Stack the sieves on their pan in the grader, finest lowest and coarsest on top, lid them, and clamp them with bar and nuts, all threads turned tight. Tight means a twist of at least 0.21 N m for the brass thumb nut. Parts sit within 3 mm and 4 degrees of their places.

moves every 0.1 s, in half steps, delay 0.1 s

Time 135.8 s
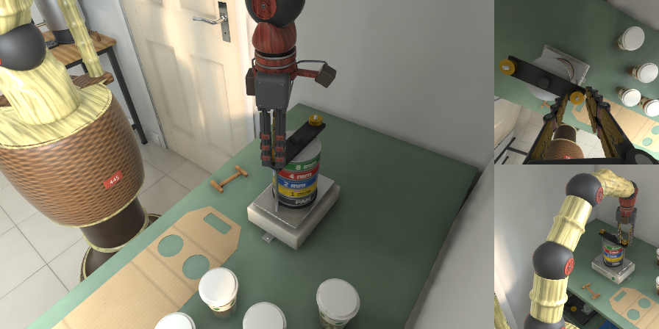C543 R503606366500600500477500403038e416491406

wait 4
R496496499
hold
hold
hold
R497496500500454500500
R497496500500408500500
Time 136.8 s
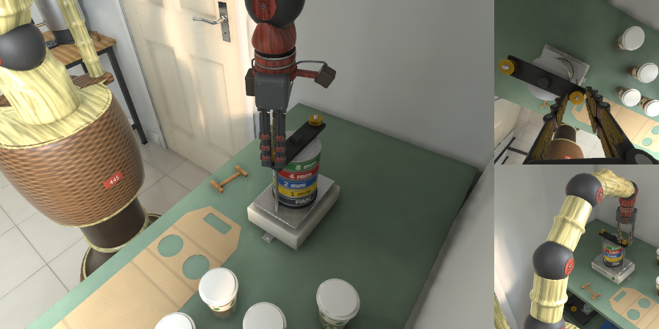C543 R503606366500600500489500401038e416491406

R496496499501386499500
R496496499501386499500
R496496499501386499500
R497496500500386500500
R499498499500386500500
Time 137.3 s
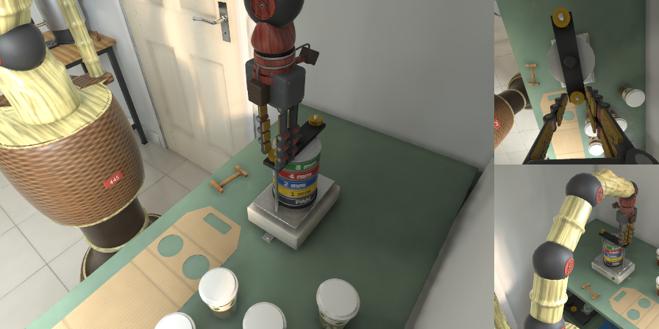C543 R503606366500600500580500440038e416491406

R499498499501386501500
R497496500503386500500
R497494500501386499500
R496496499501386499500
R496496499500384500500
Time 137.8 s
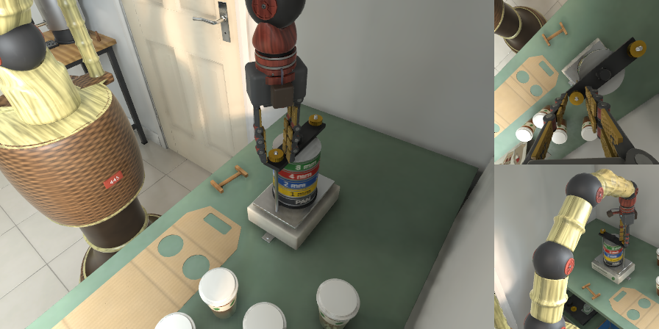C543 R503606366500600500592500539038e416491406

R497498500500386500500
R499496501501386499500
R497496500503386500500
R496496499500386500500
R496496499500386500500
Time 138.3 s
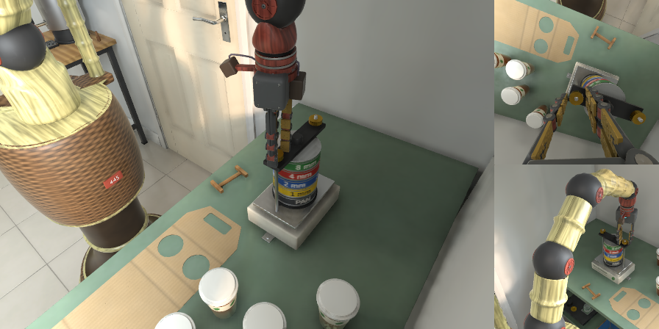C543 R503606366500600500522500598038e416491406

R497496500501386499500
R497496500501386499500
R497498500500386500500
R497496500500386500500
R497496500501386499500
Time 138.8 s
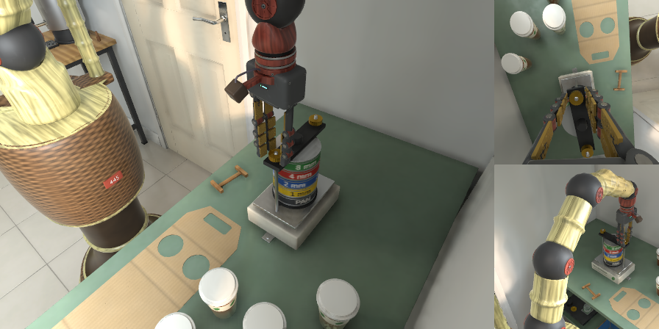C543 R503606366500600500427500568038e416491406

R496496499501384499500
R496496499500384500500
R497496500500386500500
R497496500503386500479
R497496500503386500500
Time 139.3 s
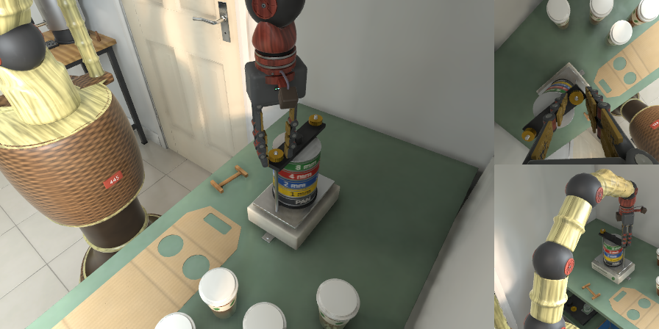C543 R503606366500600500405500470038e416491406

R497496500501394499500
R497496500500432500500
R496496499500474500500
hold
hold
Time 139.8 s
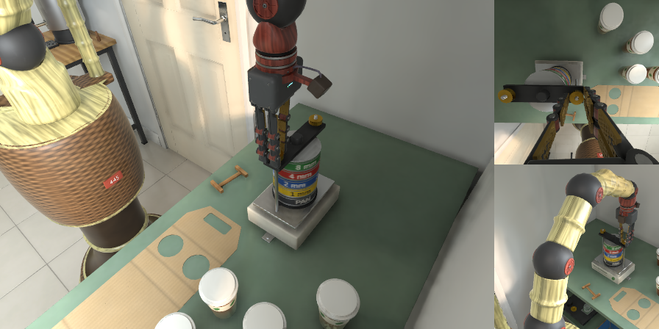C543 R503606366500600500440500420029e416491406

hold
hold
R496498499500544500500
R496498499499588499500
R496498499497606500500
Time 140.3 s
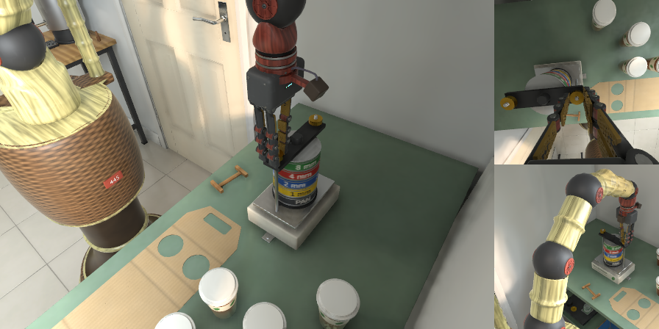C543 R503606366500600500418500443028e416491406

R496498499499606501500
R496498499499606501500
R496496499499608501500
R496496499499608501500
R494496500500608500500
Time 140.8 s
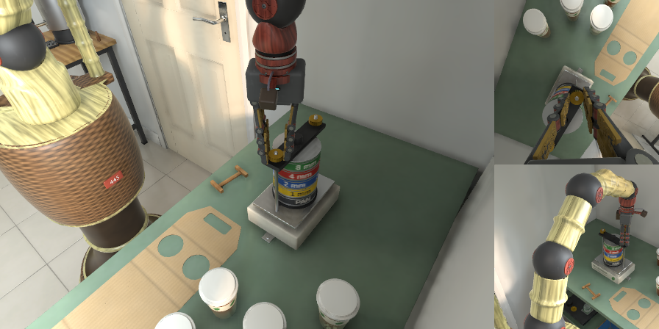C543 R503606366500600500407500536028e416491406

R494496500499606501500
R494496500499606501500
R494498500499606501500
R494498500500608500500
R494496500500608500500
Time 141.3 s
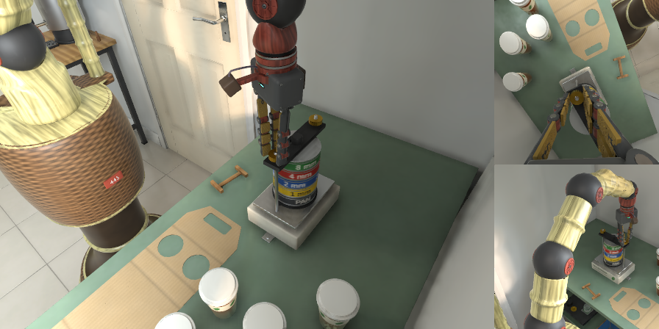C543 R503606365500600500477500597028e416491406

R494496500499606501500
R496496502499606501500
R496498502500608500500
R496498502500608500500
R496498502499606501500
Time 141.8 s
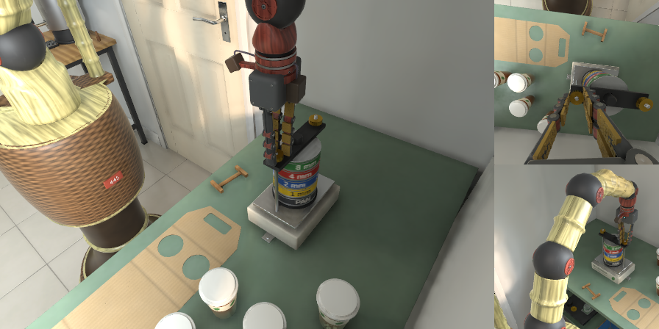C543 R503606365500600500568500573028e416491406

R496498502499606501500
R496498502500608500500
R496498502500608500500
R496498502499606501500
R496498502499606501500
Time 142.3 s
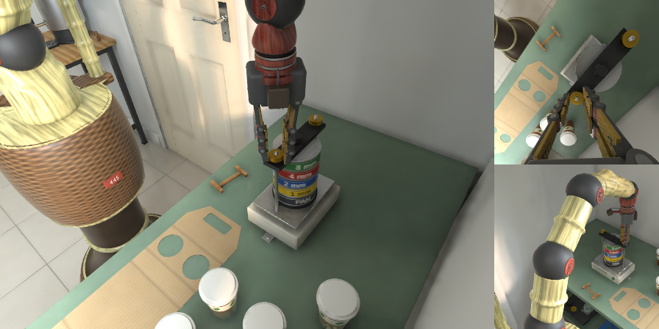C543 R503606365500600500600500494028e416491406

R497498500500606500500
R497498500500606500500
R497498500499608501500
R497498500499608501500
R497498500499606499510
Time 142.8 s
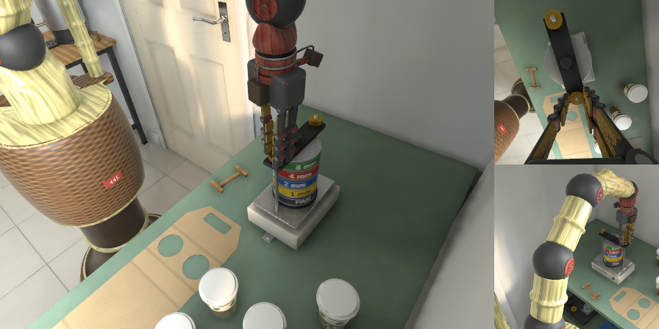C543 R503606366500600500551500414028e416491406

R497498500499606499500
R497498500500600500500
R497498500500564500500
R496494499500524500500
hold
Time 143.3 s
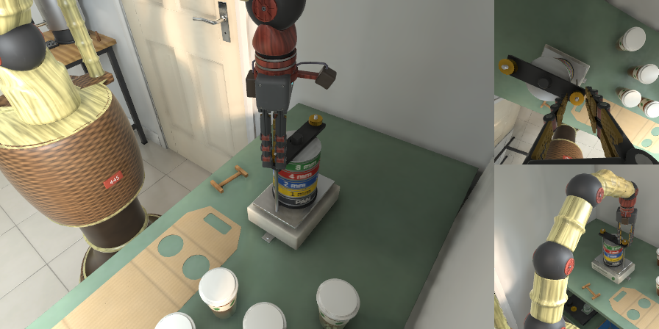C543 R503606366500600500477500403038e416491406

hold
hold
hold
R497498500500454500500
R497496500500408500500
R497496500501386499500
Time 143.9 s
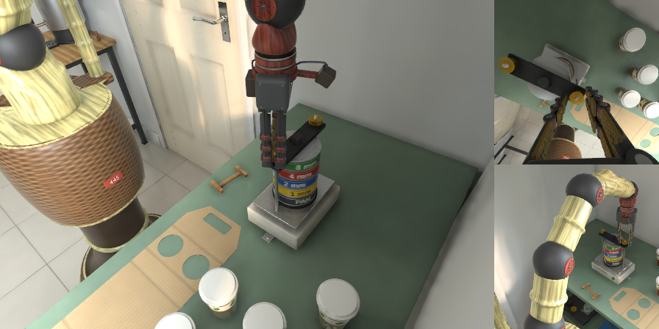C543 R503606366500600500499500400038e416491406

R499496499501386499500
R497496497501386499500
R497496497501386499500
R497496500500386500500
R497498500500386500500
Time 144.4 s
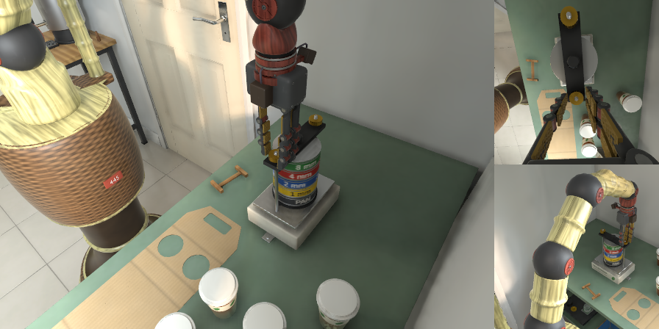C543 R503606365500600500586500448038e416491406

R497498500501384499500
R497496500503386500500
R497496500500386500500
R497496500500386500500
R497496500501386499500
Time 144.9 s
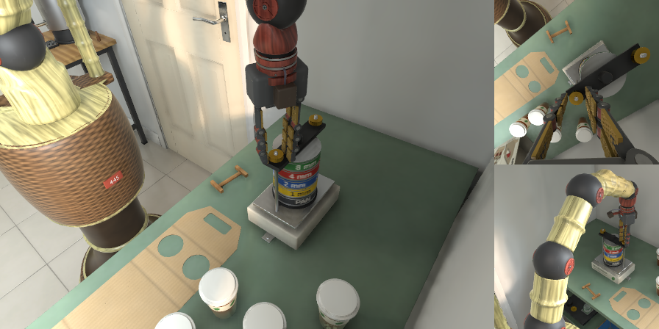C543 R503606365500600500592500539038e417491406

R497496500503386500500
R496496499500386500500
R497498500500386500500
R497496500501384499500
R497496500501384499500
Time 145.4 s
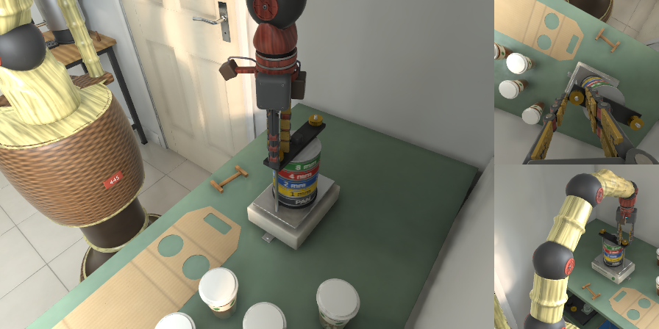C543 R503606366500600500502500600038e417492406

R496496499501386499500
R494496500500386500500
R497496500500386500500
R497496500500386500500
R497498500503386500500
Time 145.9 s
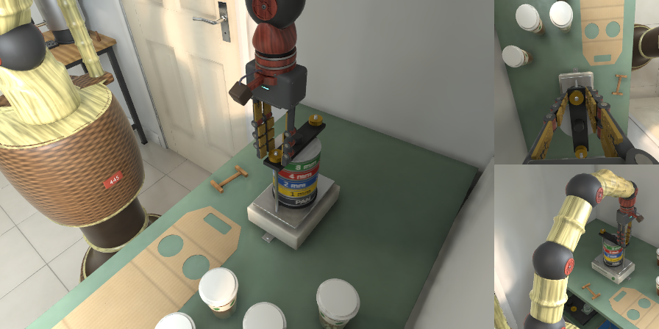C543 R503606366500600500414500551038e416491406

R496498499503386500500
R496496499501386499500
R497496500501386499479
R497496500501386499500
R497496500501394499500
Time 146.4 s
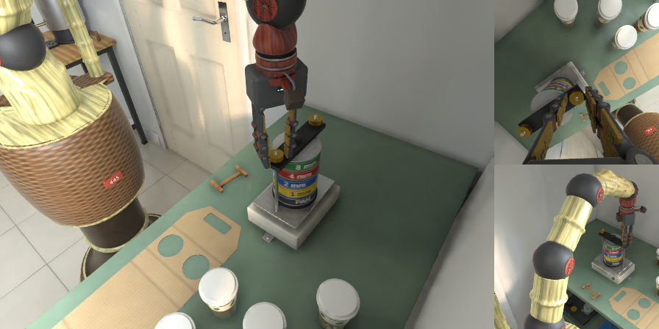C543 R503606366500600500408500461038e417491406

R497496500500432500500
R497496500500474500500
hold
R496496499
hold
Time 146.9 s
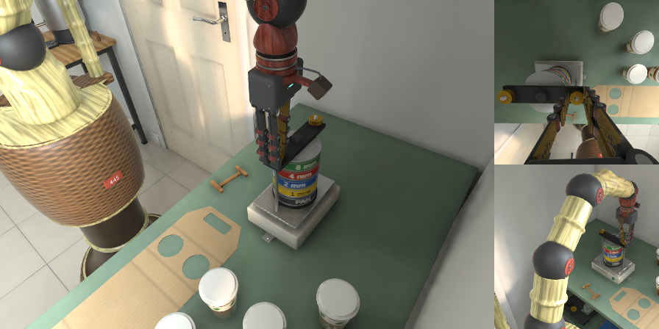C543 R503606366500600500439500421029e417492406

hold
R497496500500546500500
R497496500499592499500
R497496500499614499500
R497496500499614501500
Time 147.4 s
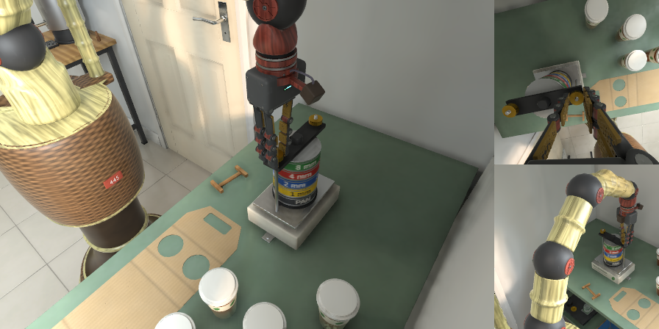C543 R503606366500600500412500453028e416491406

R497496500499614501500
R497496500499614501500
R497496500500614500500
R497496500500614500500
R497496500500616500500
